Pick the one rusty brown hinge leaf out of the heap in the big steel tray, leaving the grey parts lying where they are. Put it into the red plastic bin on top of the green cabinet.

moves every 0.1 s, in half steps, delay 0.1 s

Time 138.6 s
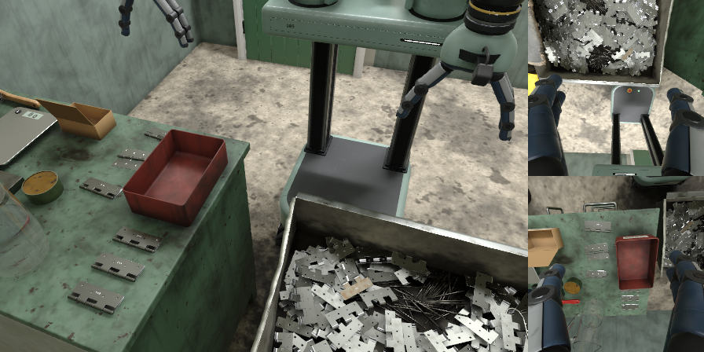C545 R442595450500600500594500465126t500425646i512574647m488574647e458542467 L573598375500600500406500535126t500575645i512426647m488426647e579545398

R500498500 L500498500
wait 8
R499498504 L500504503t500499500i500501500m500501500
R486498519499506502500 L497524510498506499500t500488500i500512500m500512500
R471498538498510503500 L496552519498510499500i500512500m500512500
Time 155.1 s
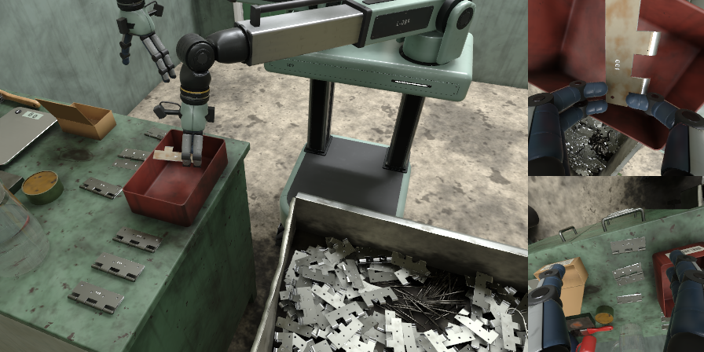C545 R425626472497600498585501447126t500425646i512574647m488574647e446574486 L456656415483597480500520598020t500520629i512483631m488483631e488600439

L498544483491542498500
L501544486492538497500
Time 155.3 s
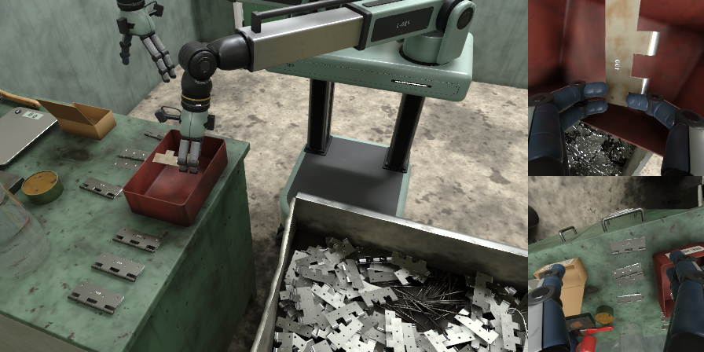C545 R425626472497600498585501447126t500425646i512574647m488574647e446574486 L456659413481596480513522597020t500520629i512483631m488483631e489603438

L503542490492534497500
L503538492494530495500
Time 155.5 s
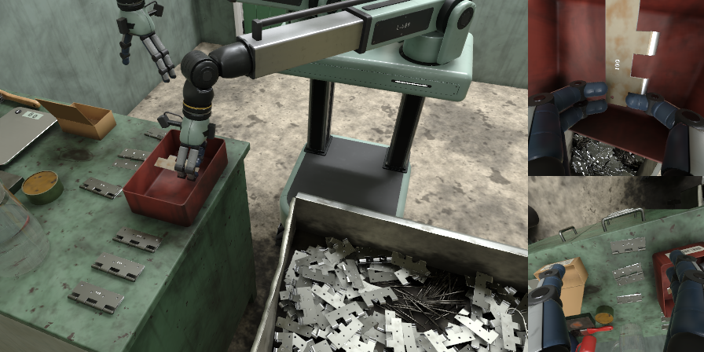C545 R425626472497600498585501447126t500425646i512574647m488574647e446574486 L456663412480596480523524594020t500520629i512483631m488483631e489607437

L504532495495524496500
L502526497498518496500
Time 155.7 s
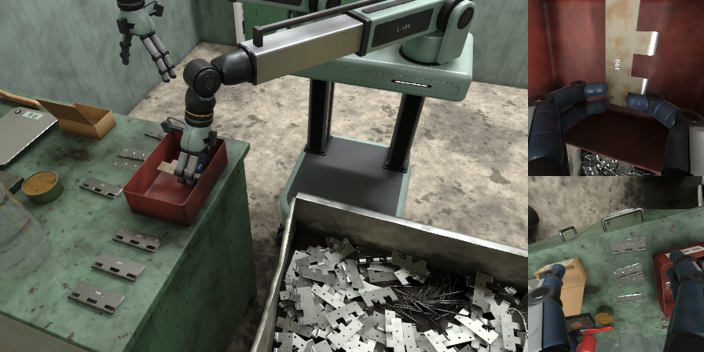C545 R425626472497600498585501447126t500425646i512574647m488574647e446574486 L456667412480596480532526591020t500519629i512483631m488483631e489609437

L504520498500514497500
L503514500
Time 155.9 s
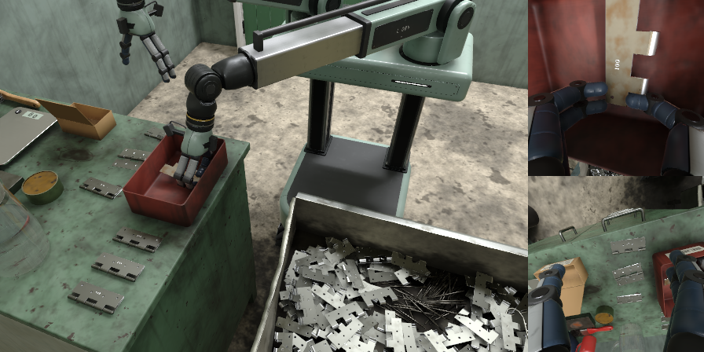C545 R425626472497600498585501447126t500425646i512574647m488574647e446574486 L456669411480596481537526589020t500519629i512483631m488483631e489611436

L503506500498504499500
hold
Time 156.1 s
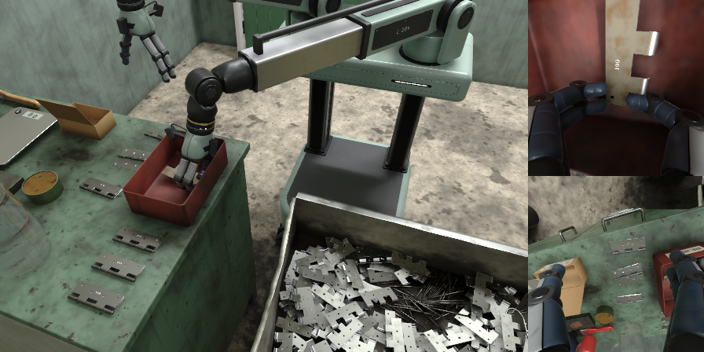C545 R425626472497600498585501447126t500425646i512574647m488574647e446574486 L456670411480596481539526588020t500519629i512483631m488483631e490612436

hold
Lt500494497i500508495m500508496
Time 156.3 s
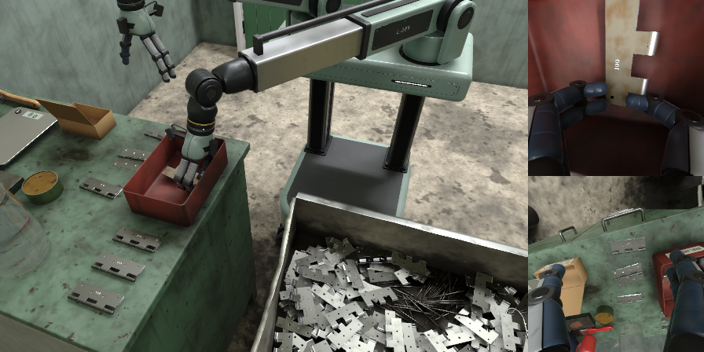C545 R425626472497600498585501447126t500425646i512574647m488574647e446574486 L456670411480596481539526588020t500519628i512483631m488483631e489612437

Lt500493497i500509495
Lt500492497i500510494m500509495
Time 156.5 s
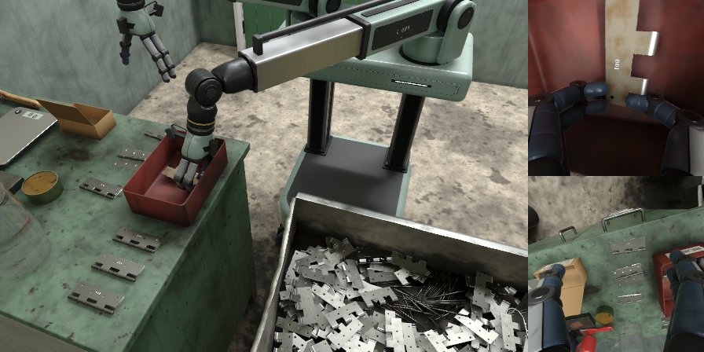C545 R425626472497600498585501447126t500425646i512574647m488574647e446574486 L456670411480596481539526588019t500519628i512483631m488483631e489612437

Lt500496499i500505497m500505498
Lt500500501i500500501m500501500
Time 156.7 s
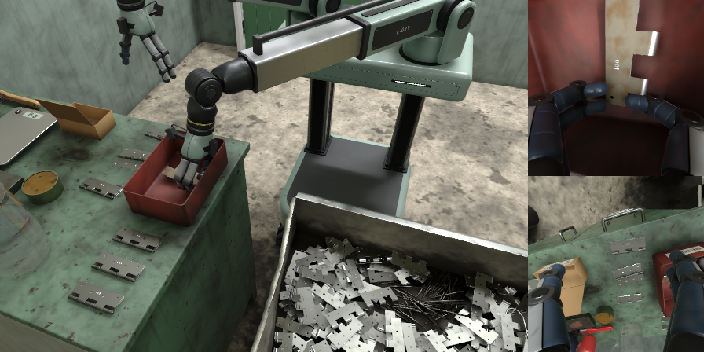C545 R425626472497600498585501447126t500425646i512574647m488574647e446574486 L456670411480596481539526588019t500519628i512483631m488483631e489612437

Lt500503500i500498500m500498500
Lt500505501i500496500m500496500
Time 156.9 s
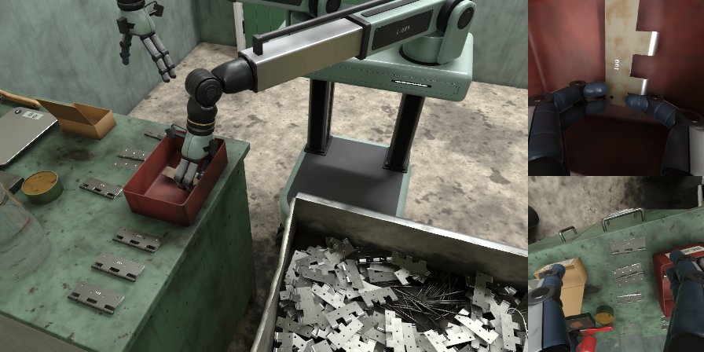C545 R425626472497600498585501447126t500425646i512574647m488574647e446574486 L456670411480596481539526588020t500519628i512482632m488482632e489612436

Lt500510501i500491499m500491499
Lt500510502m500492499
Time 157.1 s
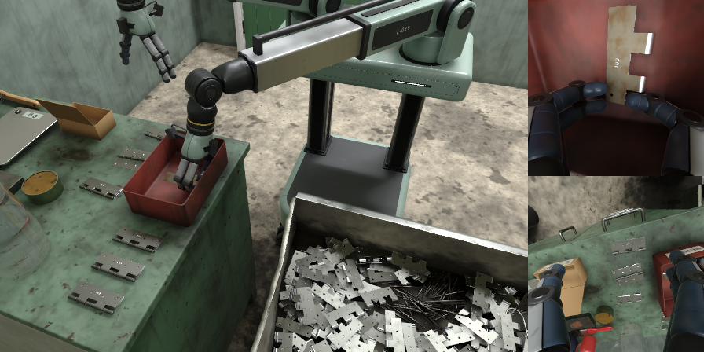C545 R425626472497600498585501447126t500425646i512574647m488574647e446574486 L456670411480596481539526588024t500521628i512480632m488480632e489612436

Lt500510502i500495499m500495499
Lt500508503
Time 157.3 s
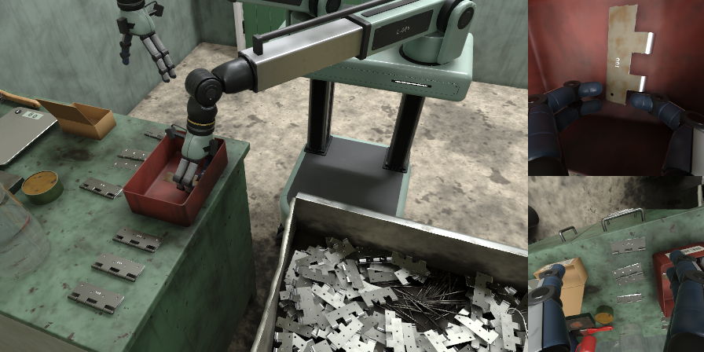C545 R425626472497600498585501447126t500425646i512574647m488574647e446574486 L456670411480596481539526588035t500526628i512475631m488475631e489612436

hold
Lt500506502
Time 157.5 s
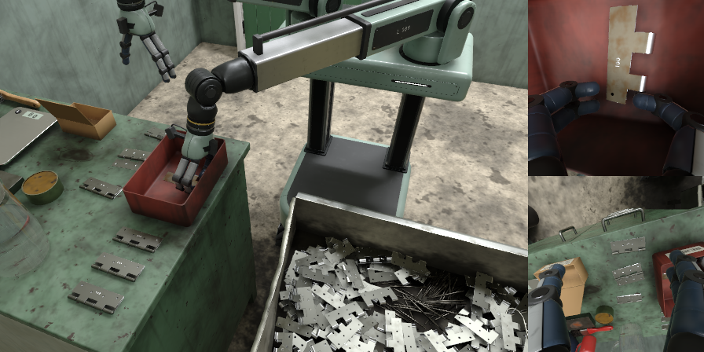C545 R425626472497600498585501447126t500425646i512574647m488574647e446574486 L456670411480596481539526588038t500529629i512474631m488474631e489611436

hold
Lt500504502
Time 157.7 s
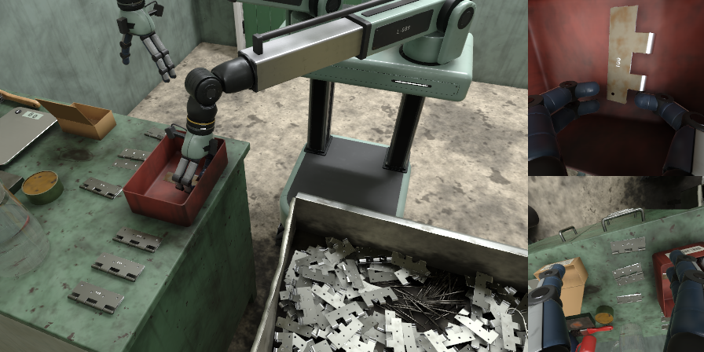C545 R425626472497600498585501447126t500425646i512574647m488574647e446574486 L456670411480596481540525588039t500530629i512474631m488474631e489611436

Lt500503502
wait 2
L502490501t500502502
L503474502
